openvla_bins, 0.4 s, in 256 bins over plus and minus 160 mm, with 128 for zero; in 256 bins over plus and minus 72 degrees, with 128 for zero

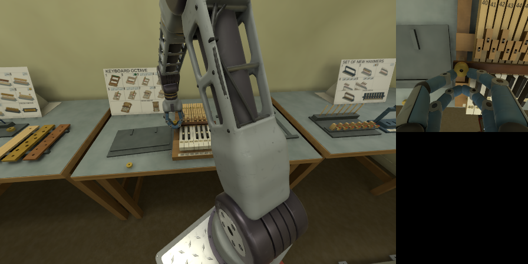R -121 -40 702, 2 79 61, 99 -12 12, 14, tips 17 -15 145, 18 15 145, -18 4 146, -18 -5 145. Base. Head -35 43. Camera 542, 0 -74 -68

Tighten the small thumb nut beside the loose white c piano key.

128 128 128 128 128 128 14 128 113 134 128 149 138 128 148 141 128 108 140 128 128 128 128 128
